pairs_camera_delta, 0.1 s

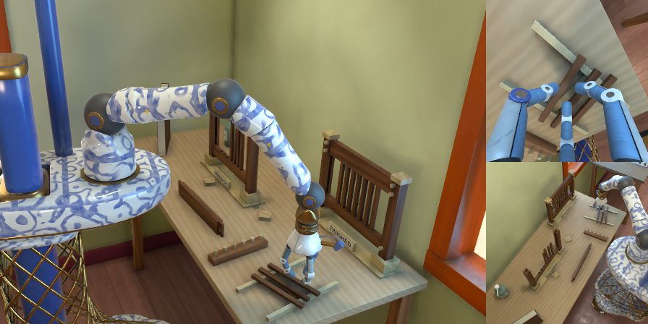R 160 310 1399, -4 90 44, -68 30 -67, 29, tips 0 -23 146, 20 11 146, -20 11 147. Base. Camera 1635, 4 -90 -44

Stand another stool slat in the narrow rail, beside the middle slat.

grip=-1 thumb thumb_x=+0 thumb_y=+1 thumb_z=+0 index index_x=+0 index_y=+0 index_z=+0 middle middle_x=+0 middle_y=+0 middle_z=+0 | base forward=+0 left=+0 turn_left=+0.0
